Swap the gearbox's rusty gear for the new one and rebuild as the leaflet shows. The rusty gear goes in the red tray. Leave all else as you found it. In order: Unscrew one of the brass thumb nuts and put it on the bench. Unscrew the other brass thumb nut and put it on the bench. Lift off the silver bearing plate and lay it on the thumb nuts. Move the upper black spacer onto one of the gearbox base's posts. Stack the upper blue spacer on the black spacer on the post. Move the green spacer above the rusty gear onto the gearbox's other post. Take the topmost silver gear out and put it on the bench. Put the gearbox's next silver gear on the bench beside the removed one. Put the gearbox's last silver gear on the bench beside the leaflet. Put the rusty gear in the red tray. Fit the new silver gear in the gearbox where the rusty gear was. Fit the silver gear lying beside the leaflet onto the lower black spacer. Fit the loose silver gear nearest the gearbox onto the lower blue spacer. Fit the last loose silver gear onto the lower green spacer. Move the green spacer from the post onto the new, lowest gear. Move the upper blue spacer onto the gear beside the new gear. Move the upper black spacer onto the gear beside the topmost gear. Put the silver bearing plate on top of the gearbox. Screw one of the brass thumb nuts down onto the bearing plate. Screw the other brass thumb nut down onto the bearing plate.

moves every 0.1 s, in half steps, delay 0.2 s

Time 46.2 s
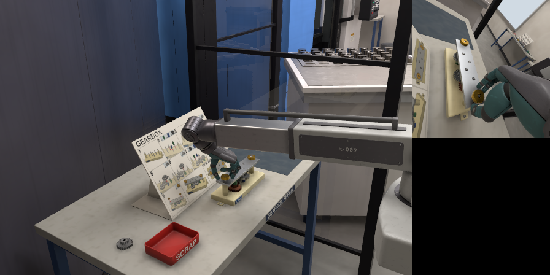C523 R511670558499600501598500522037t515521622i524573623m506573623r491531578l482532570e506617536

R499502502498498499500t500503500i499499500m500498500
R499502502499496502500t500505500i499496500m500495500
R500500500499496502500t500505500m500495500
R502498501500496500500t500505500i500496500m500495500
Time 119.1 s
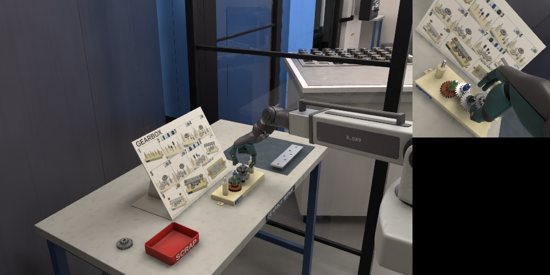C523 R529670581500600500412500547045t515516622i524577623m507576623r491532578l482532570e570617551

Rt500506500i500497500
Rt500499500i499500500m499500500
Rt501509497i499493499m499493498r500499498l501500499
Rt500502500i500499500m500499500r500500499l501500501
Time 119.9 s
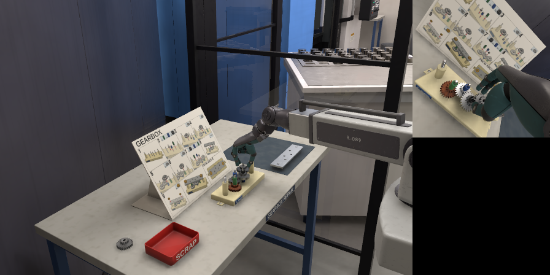C523 R529670581500600500412500547027t515526621i524568623m506568622r491532578l482532570e570617551

R501528503t499492503i500505501m500505502r500500501l500501502
R499532502t500496501
R499530502
R500518500m500501500
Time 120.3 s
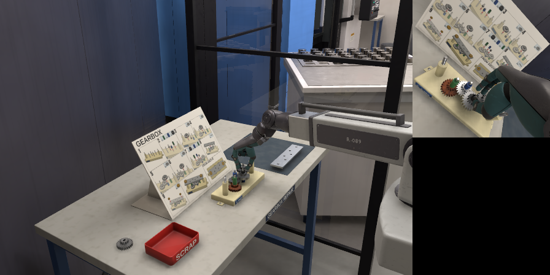C523 R529674581500600500412500547024t515529622i523567623m506567623r491531578l482532570e570619552

Rt500499500
hold
hold
Rt500502500i500497500m500498500
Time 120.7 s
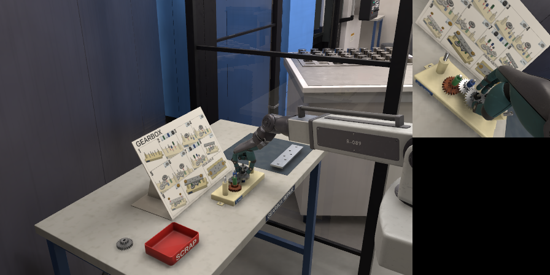C523 R529677581500600500412500547028t515527622i523569623m506569623r491531579l482532571e570622551

Rt500505500i500494500m500495500
Rt500505500i500493500m500494500
Rt500505500i500493499m500495500
R499502502t500504500m500495500
Rt500504500m500496500
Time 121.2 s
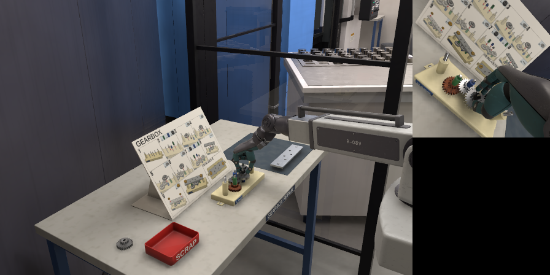C523 R529677581500600500412500547019t515530622i523564623m506565623r491531579l482532571e570622551

Rt500502499m500499500r500500499
Rt500505498i500498500m500499499r500499496l501499497
Rl501499496
Rt500505498i500497499m500498499r500499496l502499496
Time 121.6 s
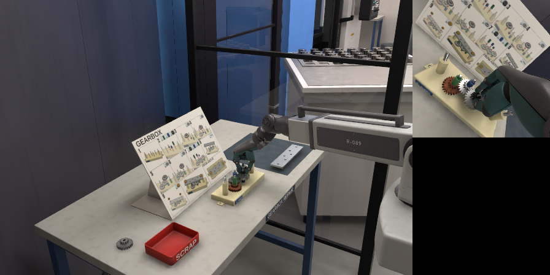C523 R529677581500600500412500547012t515533622i524560622m506560623r491531579l482532571e570623552

R499500502r500499496l502499496
Ri499497499r500499496l501499496
Rr500499496
Rt501505499r500499496l500500498
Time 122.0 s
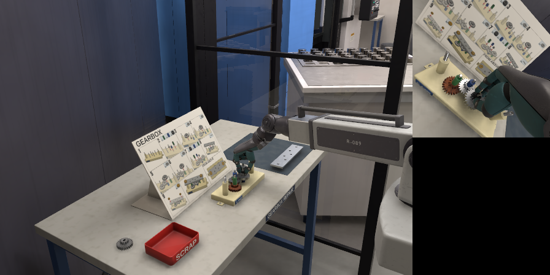C523 R530677581500600500412500547010t515535621i524560622m506559622r491530575l483531566e570623551

Rr500499496
hold
hold
R499482502
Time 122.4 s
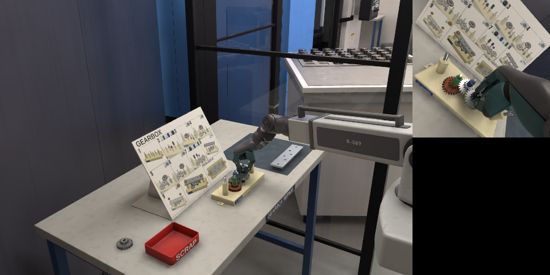C523 R529677581500600500412500547010t515534621i523560622m506559622r492529570l483531562e570623552

R499464502
R500450504
R504448512500502500500
R517454534500508500500
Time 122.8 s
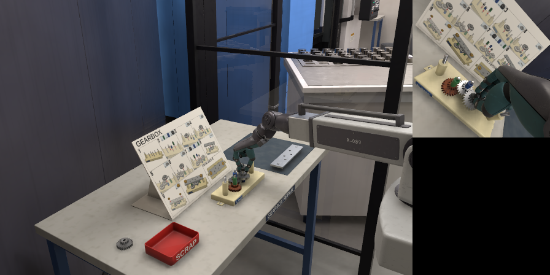C523 R530673581500600500412500547010t515534622i523560622m506559622r492529570l483531562e570619551

R528466554500514500500
R537482571498518499500
R537496574500520500500
R527510556500516500500
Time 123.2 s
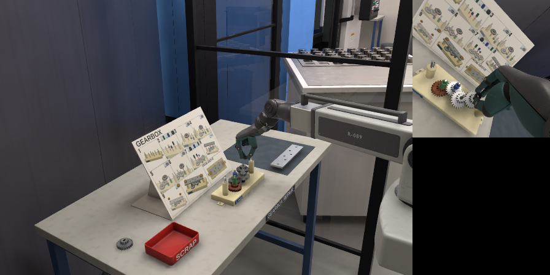C523 R533663588500600500415500552010t515535622i523560622m506559622r492529570l483531562e572612556

R516516531
R506512513501504498500
hold
hold
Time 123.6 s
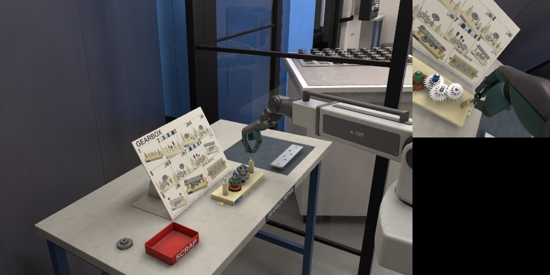C523 R539664599500600499421500561010t515535622i523560622m506559622r492529570l483531562e576612564

hold
hold
R502506501502500501500t501504499m500498499r500501498l501500500
R502510501502500504500
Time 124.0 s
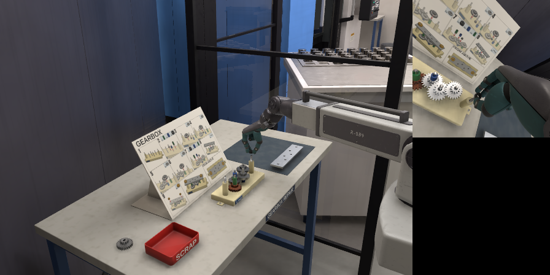C523 R539665600500600500421500562010t515535622i523560622m506559622r492529570l483531562e575613564

R502512501
R502512501502500501500
R500512500
R500512500
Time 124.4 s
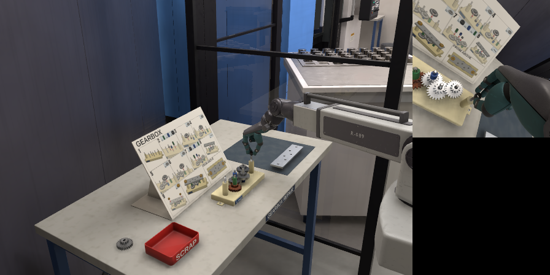C523 R540667600499600501421498562010t515535622i523560622m506558621r492529569l483530561e576614563

R500516500
R499522502
R499524502
R499524502
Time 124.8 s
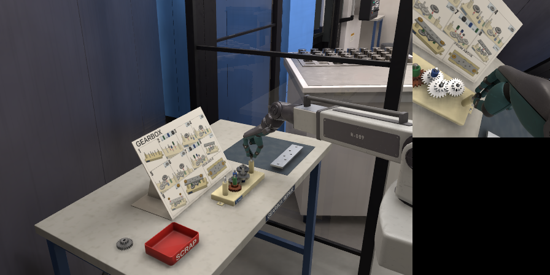C523 R540670600499600502421498562010t515535622i523560622m506559621r492530569l483530561e577617563

R500516500
hold
hold
Rt501503499m500499500
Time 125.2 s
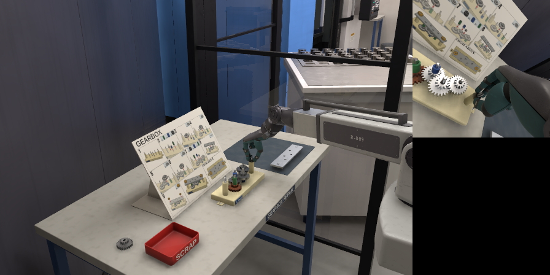C523 R540674600499600502421498561010t515535622i523560622m506559621r492530569l483530561e577621563

Rt500501500i500499500m500499500r500500499
R499498502t500499500i500501500m500501500r500499500
Rr499500500
Rt500499500i500501500m500501500r500500499
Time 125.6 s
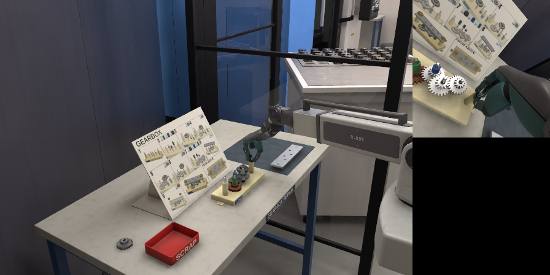C523 R540674600499600502421498562010t515534622i524561622m506559622r492529569l483530561e577621563

Rt500499500i500501500m500502500r500500499
Rt500497500i500503500m500503500
Rt500493500i500507500m500507500r500501502l500500502
Rm500507501r500501503
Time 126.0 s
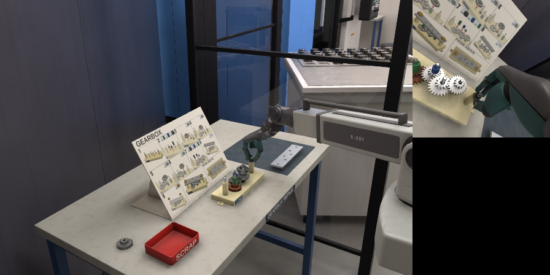C523 R540674600499600502421498562013t515533622i524562622m506561622r492529569l483530561e577620563

Rl500500505
Rm500503501r499501503l500502507
Rr499501503
Rr499501503
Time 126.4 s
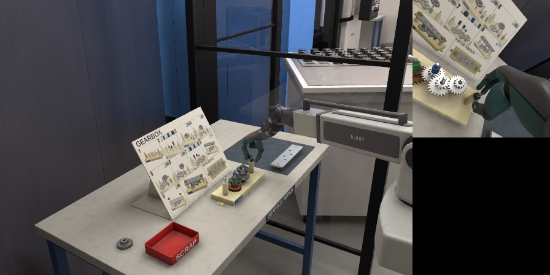C523 R540674600499600502421498562026t515527622i524569622m506568623r492530573l483530564e577620563

Rr500500502
R500496500r500500502l500501502
R500478500
R498458499l500500502
R491438492
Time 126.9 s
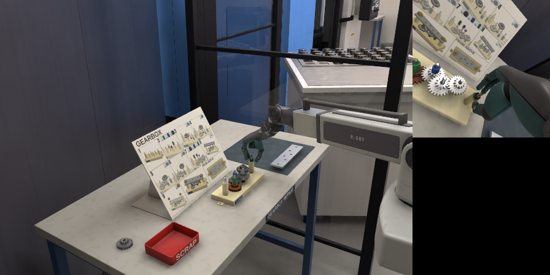C523 R540673600499600502421498562027t515526622i524569622m506569623r491531578l482532569e577620563

R479430480500502500500
R461450456498508499500
R444478434498512499500
R432496422498514499500
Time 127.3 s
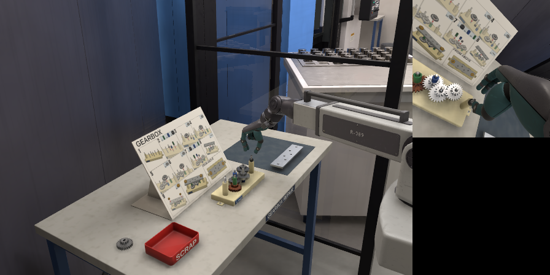C523 R538661598499600502422498562027t515526622i524569622m506569623r491531579l482532570e575610561

R436508424497512498500
R449534441498510499500
R466560463498506499500
R484562484
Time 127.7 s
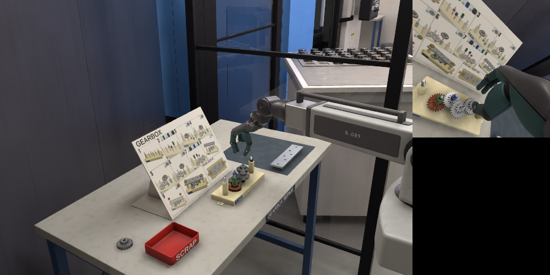C523 R526659582500600501428500569027t515526622i524569622m506569623r491531579l482532570e564608546

R493550496
R499528502
hold
hold
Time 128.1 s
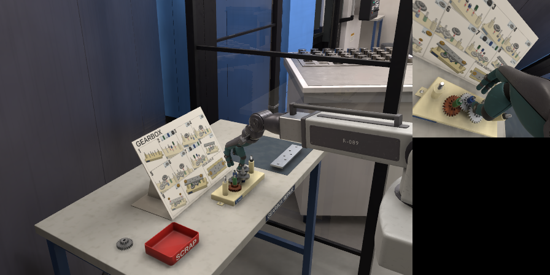C523 R521671577500600500430500571027t515526622i524569622m506569623r491531579l482532570e560617542

hold
R500514500
R502526501
R501530503
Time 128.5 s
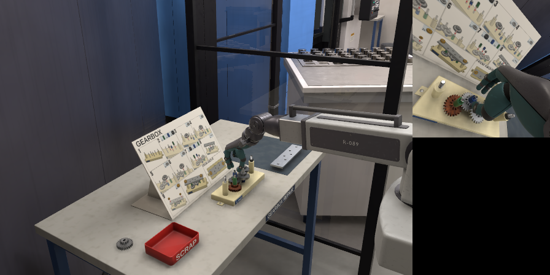C523 R521672577500600500429500571027t515526622i524569622m506569623r491531579l482532570e560618542

R499526502
R500516500
hold
hold
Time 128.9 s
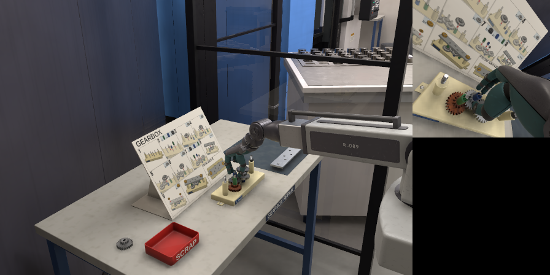C523 R521678577500600500429500571027t515526622i524569622m506569623r491531579l482532570e560623542

R499500502
Rt500501500i500502501m500498500
Rt500505500i500498501m500495500
Rt500508500i500494500m500495500
Rt500504500i500493500m500495500
Rt500504500i500493499m500495500
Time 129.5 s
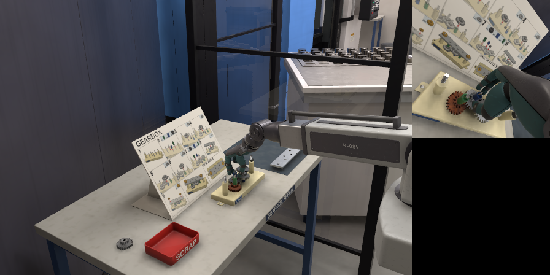C523 R521678577500600500429500571023t515529622i524569623m506566623r491531579l482532570e560623542

Rt500504500i500495499m500496500
Rt500502500i500499500m500499500r500500499
Rt500505498i499498500m500498499r500499496l501500497
Rt500503499i499499500m500499499l501499496
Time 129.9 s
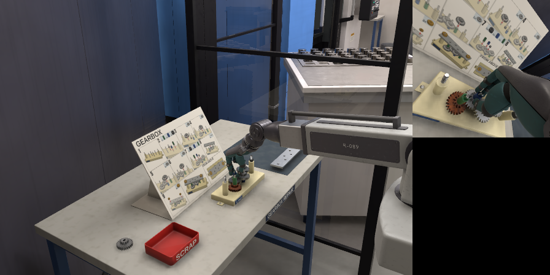C523 R521678577500600500429500571011t515534622i524561622m506560623r491531579l482532570e560623542

Rt500504499i500498500r500499496
Rm500498500r500499496l501500497
Ri500498500r500499496
Rr500499496l501500498
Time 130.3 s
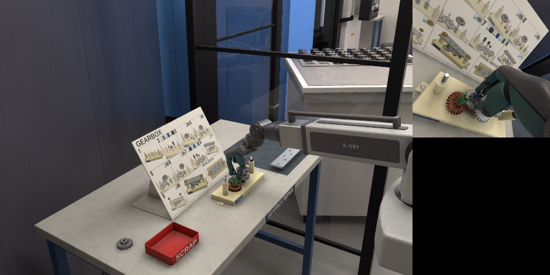C523 R521678577500600500429500571010t515535622i523561623m506560622r491530575l482531566e560623542

Ri500497499m500498499
Rt501505498r500500497
hold
hold
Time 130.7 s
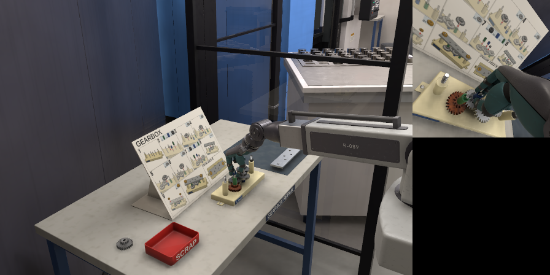C523 R521678577500600500429500571010t515535622i524560622m506559623r492530572l483531564e560623542

R499482502
R499462502t501505499l501500500
R499450502r500500498
R502448504
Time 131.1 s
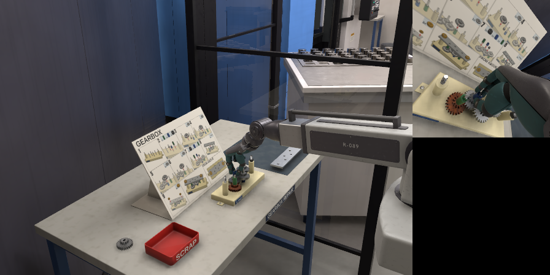C523 R521675577500600500429500571010t515535621i524560622m506559622r492530571l483531563e560622542

R511446516m500498499r500500497l501500500
R524450533
R542468555t501506498l501500500
R556488573
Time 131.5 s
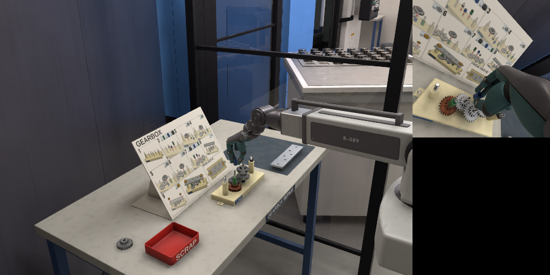C523 R523664579500600500429500571009t515535622i524560622m506559622r492530570l483531562e561613543

R562498579
R559502573
R541508552
R522516529
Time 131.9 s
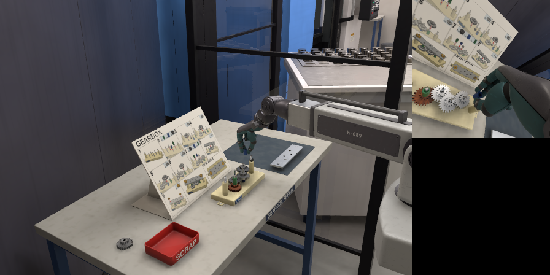C523 R535661594500600500429500571009t515536622i524561622m506559622r492530570l483531562e569610555

R509512512
hold
hold
hold
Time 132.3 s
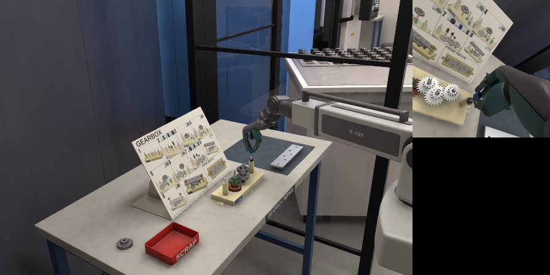C523 R540663600500600500429500571009t515536622i524561622m506559622r492530570l483531562e574611561

hold
R499506502
R500512500501500498500
R502514501
R502512501
R499512502
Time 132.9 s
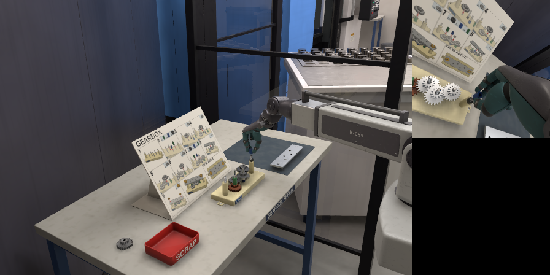C523 R540664600501600500430500571009t515536622i524561622m506559622r492530570l483531562e574612561

R499514502
R500520500
R500522500
R499514502
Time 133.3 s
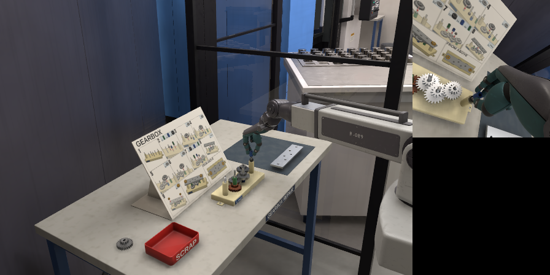C523 R540667600501600500429500571009t515536622i524561622m506559622r492530570l483531562e574614561

hold
hold
hold
Rt501503499i499498500m500499500l501500500
Rt500501500i500501500m500501500r500500501l500500501
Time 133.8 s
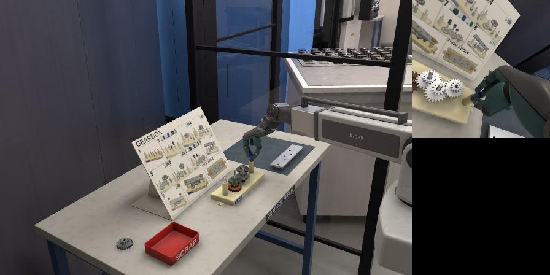C523 R540670600501600500429500571009t515536622i524561622m506559622r492530570l483531562e574617561

Rt500499500r500500501l500500501
Rr500500499l500500501
Rt500499500i500501500m500501500r500500499l501500500
Rt500498500i500501500
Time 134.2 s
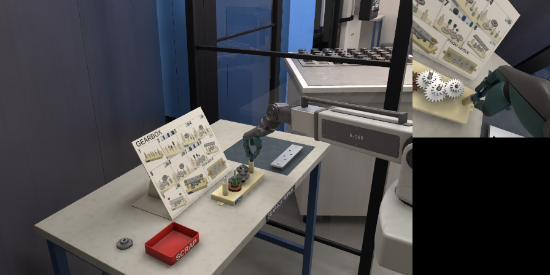C523 R540670600501600500429500571011t515535622i524562623m506560623r492530570l483531562e574617561

Rt500495500i500506500m500505500
Rt500492500i500507500m500507500r499501503l500500502
Rm500507500r499500504l499501506
Rr499500505
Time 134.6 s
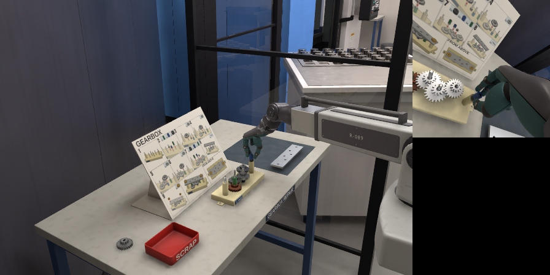C523 R540670600501600500429500571018t515531622i524565623m506563623r492530570l483531562e574617561

Ri499500500r500501503l500501505
Rr500501503
Rr500501502l500501502
Rl500501502
R498486499l500501502
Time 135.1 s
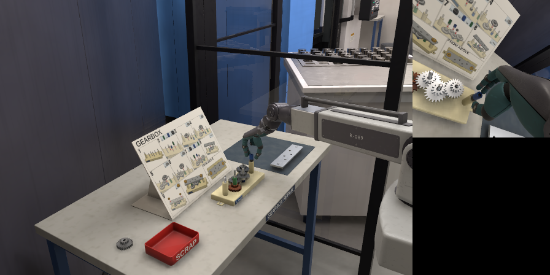C523 R540670600501600500429500571028t515526622i524569623m506569623r492531577l482531568e574617561

R498464499
R489450487
R474448461500496500500
R459460436500494500500
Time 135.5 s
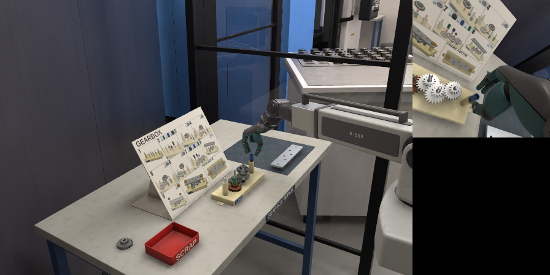C523 R540665599501600500430500571028t515526622i523569623m506569623r491531578l482532570e574614561

R447480417500492500500
R442496407499492502500
R440502406499492502500
R449520418497492501500
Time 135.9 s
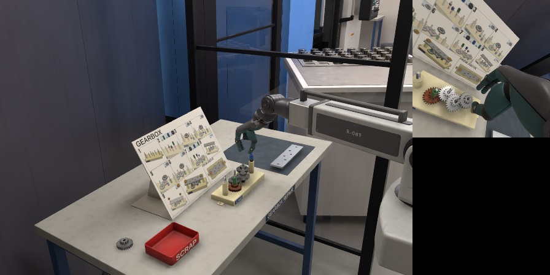C523 R531658585501600501426500568028t515526622i523569623m506569623r491531578l482532570e569607550

R462550442
R477566468
R491564488499498502500
R498544499
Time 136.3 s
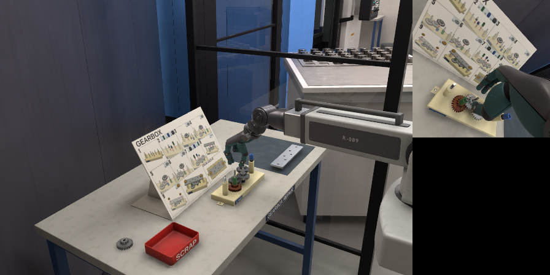C523 R521665569501600500424500565028t515526622i523569623m506569623r491531578l482532570e562611537

R501520503
hold
hold
R499512502
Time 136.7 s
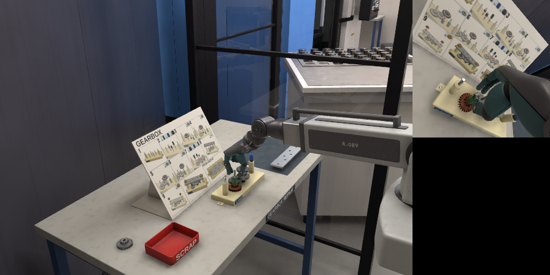C523 R520672568500600500423500564028t515526622i523569623m506569623r491531578l482532570e561619536

R499526502
R499530502
R501526503
R501516503
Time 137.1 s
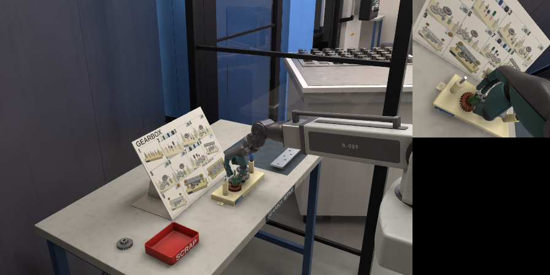C523 R520676568500600500423500564028t515526622i523569623m506569623r491531578l482532570e561621536

hold
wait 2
Rt500503500i500497500m500497500
Rt500507500i500494500m500494500
Rt500510500i500493500m500491500
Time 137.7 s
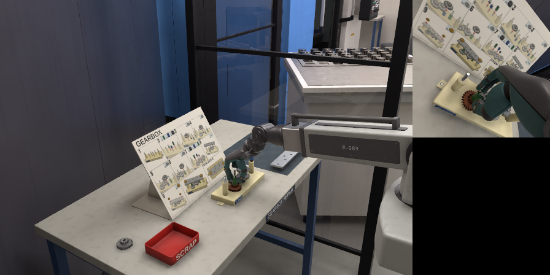C523 R520679568500600500423500564028t515526622i523569623m506569623r491531578l482532570e561624536

Rt500504500m500496500
Rt500504500i500495499m500496500
Rt500502499i500499500m500500499r500500499
Rt500505498i500499500m500499499r500499496l501499497
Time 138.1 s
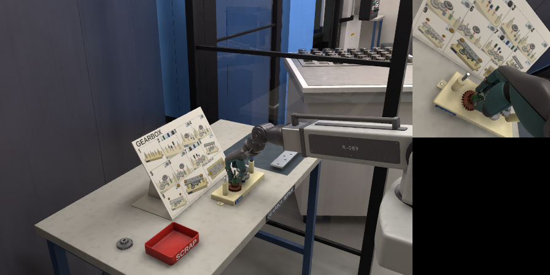C523 R520679568500600500423500564013t515533622i523562623m506561623r491531578l482532570e561624536

Rt500504498
Rt500505499i500498500m500498500r500499496l502499496
Rr500499496l501500497
Rr500499496l501500497
